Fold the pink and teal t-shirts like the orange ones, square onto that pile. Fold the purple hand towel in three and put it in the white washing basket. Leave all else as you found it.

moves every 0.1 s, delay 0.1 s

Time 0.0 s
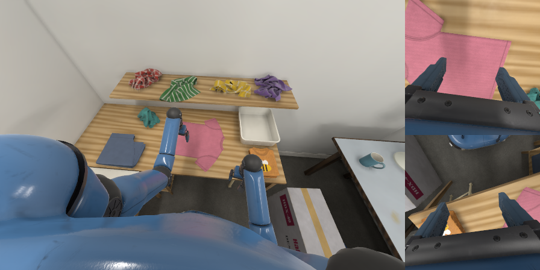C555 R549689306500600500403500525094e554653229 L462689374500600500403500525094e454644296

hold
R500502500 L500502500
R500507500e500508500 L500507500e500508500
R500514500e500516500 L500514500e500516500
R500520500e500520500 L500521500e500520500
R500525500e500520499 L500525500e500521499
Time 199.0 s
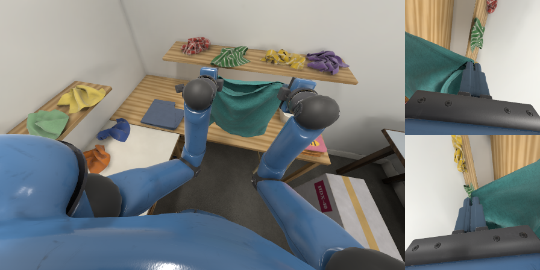C555 R574576355523538590487592464004e559632287 L510577371524537590506407537002e484632302

hold
R505509496499500500500 L505509496499500500500
R510521497498500501500 L511521497497500501500
R512525497497500501500 L513524498497500501500
R512524496497500500500 L512523497497500501500
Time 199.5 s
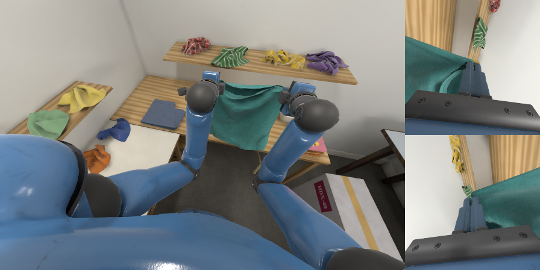C555 R576580354523539589487592463004e561635284 L513581370524539589507408539002e485634300

R510523496497500500500 L510523496497500501500
R507522496497500501500 L508522496497500501500
R506522497497500501500 L506522497497500500500
R506522498497500500500 L506522498497500500500
R505522499497500500500 L505522499497500501500
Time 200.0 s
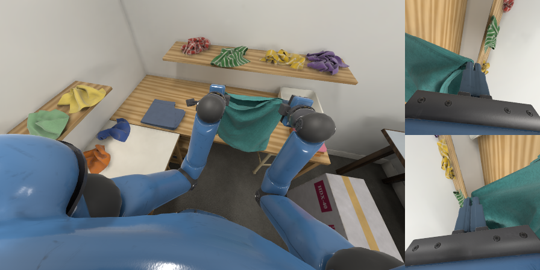C555 R582595352522545586485589457004e562643271 L518595368523545586508411545002e481640291

R504522499497500501500 L504522499497500501500
R503522499497500501500 L503522499497500501500
R501521499497500501500 L502521499497500501500
R500521499 L500521499497500501500
R499521500498500500500 L499522500497500501500
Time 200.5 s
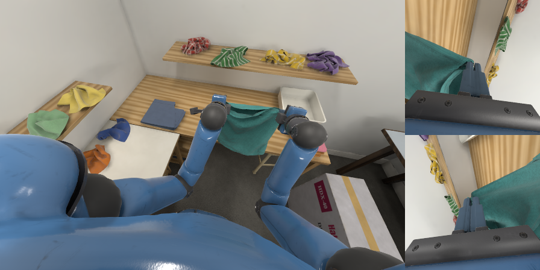C555 R583607352521550584484586452004e561647262 L520607368522551584509414550002e476644286

R498522500497500500500 L498521501498500500500
R497522501497500501500 L497521501498500500500
R496521501497500501500 L496522501497500501500
R495521501497500501500 L495521502497500501500
R495519502498500500500 L494520502497500501500
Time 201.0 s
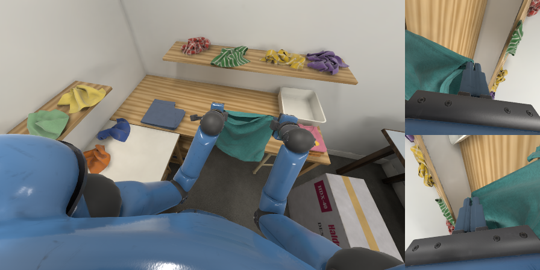C555 R582618352521555581483584448004e559649256 L519618368521554581510416554002e472647282

R495519502498500500500 L494519502497500501500
R494518503497500501500 L494518502
R493516503497500501500 L493516503498500500500
R491514505 L491514505
R489512508499500500500 L489512508498500501500
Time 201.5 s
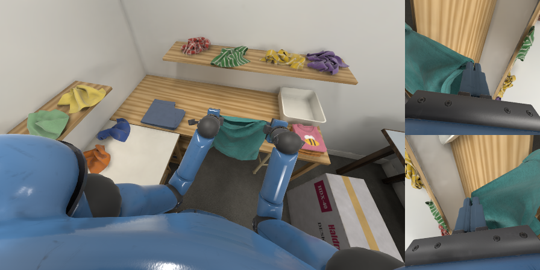C555 R579629354520559578482581444004e557650252 L515629370521559578511419557002e467649278

R486511512499500500500 L486512512
R484511516499500500500 L484511516499500500500
R483510518499500501500 L483510518
R483510519498500501500 L484510519499500500500
R487510519 L487510519
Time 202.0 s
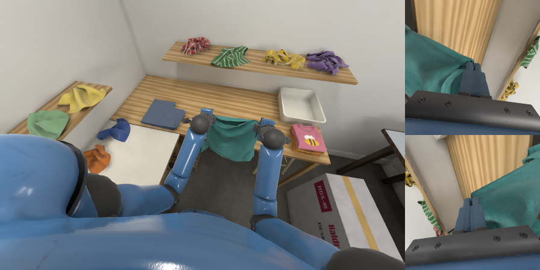C555 R571635361520560577481580443004e555650254 L508635377520560577512420559002e463649279

R491510519 L490510519499500501500
R494511518499499500500 L494511518499499501500
R497511518 L497511518499499500500
R499512518499500501500 L499512518499500500500
R500513519 L500513519
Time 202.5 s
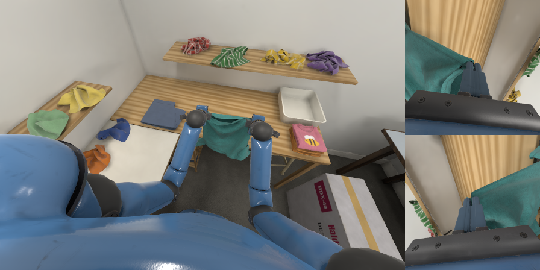C555 R566641372519562576482578441004e554648260 L503641388519562576512422561002e462648283

R501513520499500500500 L500513521499500501500
R501512521 L501512521
R502511521499500500500 L502511520499500500500
R504511519499500500500 L503512519499500500500
R504511518 L504511519
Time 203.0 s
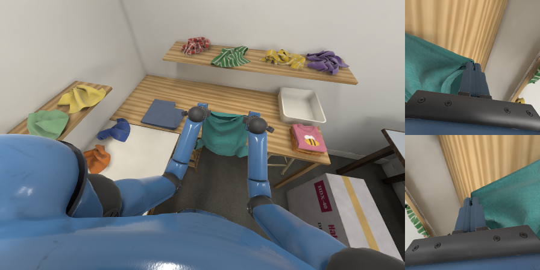C555 R567649384519564574481577439004e555644269 L504649400519564574513423563002e464645291

R504510519 L505510518
R505510519 L505509518
R506509518 L505510518
R506509518 L506509519
R506509518 L506509518
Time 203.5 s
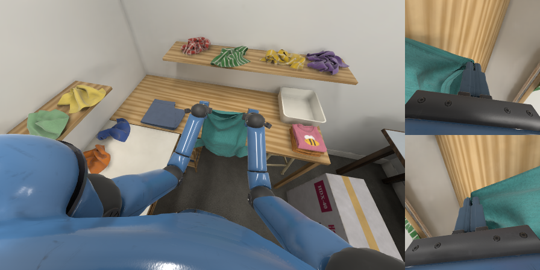C555 R570655394519564574481577439004e555642274 L506655410519564574513423563002e466642296

R507509518 L507508517
R507508516 L507507516
R504504509 L504504510
R501500502 L501501503
hold
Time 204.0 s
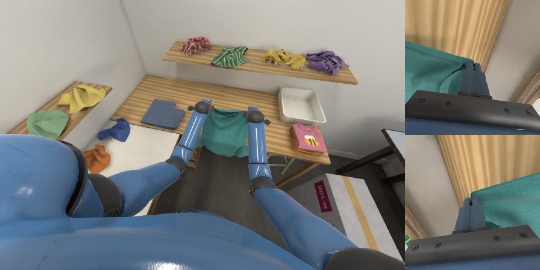C555 R573659403519564574481577439004e557637280 L510659419519564574513424563002e468638303

hold
hold
hold
hold
R500500500
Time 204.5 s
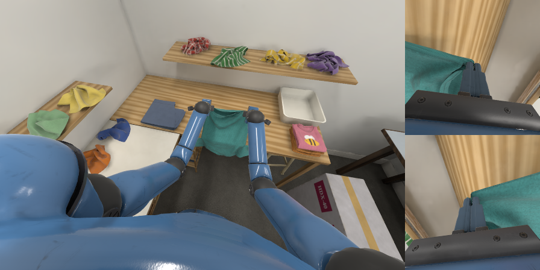C555 R573659403519564574481577439004e557638281 L510659419519564574513423563002e468638303

hold
hold
hold
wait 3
R502505506 L502505506
R504510512 L504510512
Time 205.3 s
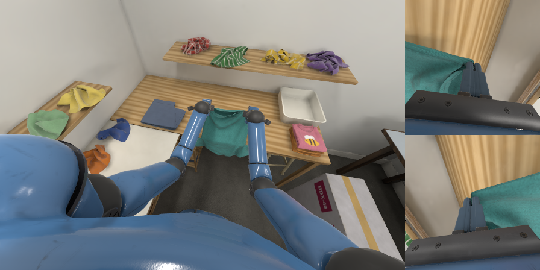C555 R573659403519564574481577439004e557637281 L510659419519564574513423563002e468638303

R504512514 L504512514
R504513514 L504512514
R504513514499500501500 L504511514
R504511513 L504511513
R504511513 L504511513
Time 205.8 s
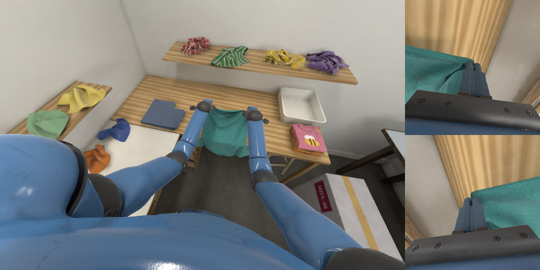C555 R576666411519565574480576438004e558631288 L512666427519564574513423563002e471632310

R504511512 L503511513
R503506507 L502506508
L501501502
hold
hold
